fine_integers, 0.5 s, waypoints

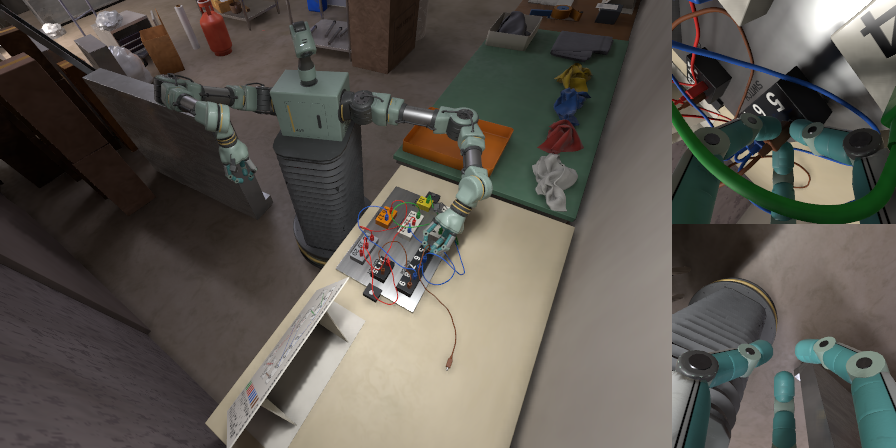R 435 -121 228, 0 0 -100, 0 -100 0, 23, tips 0 -19 146, 17 9 147, -17 10 147. L 493 544 61, 56 -38 -74, -62 39 -67, 10, tips 0 14 146, 13 -4 145, -9 -6 144. Base. Camera 1060 469 947, -55 -24 -80, -27 96 -10
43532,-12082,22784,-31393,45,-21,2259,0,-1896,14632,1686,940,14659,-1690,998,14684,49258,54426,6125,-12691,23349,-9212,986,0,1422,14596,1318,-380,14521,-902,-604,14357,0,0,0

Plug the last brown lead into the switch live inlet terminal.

43642,-11952,22761,-31401,45,-19,2266,0,-1903,14632,1697,938,14655,-1658,979,14669,49538,54260,6932,-13591,25050,-6377,1886,0,1925,14624,1658,-543,14572,-1223,-794,14404,1,-6,0
